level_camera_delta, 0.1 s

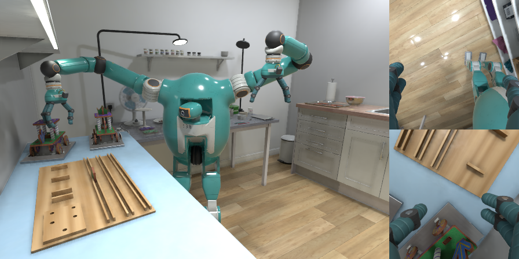R -595 223 994, 12 99 -11, -44 -5 -90, 72, tips 0 -45 145, 12 44 147, -12 44 146. L 317 115 964, 0 100 0, -100 0 2, 126, tips 0 75 145, 12 -74 147, -12 -74 147. Base. Camera 414, 0 25 97, 100 0 0

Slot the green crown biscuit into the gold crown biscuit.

R528514475498482497500t500500500i500500499m500500500 L500500500
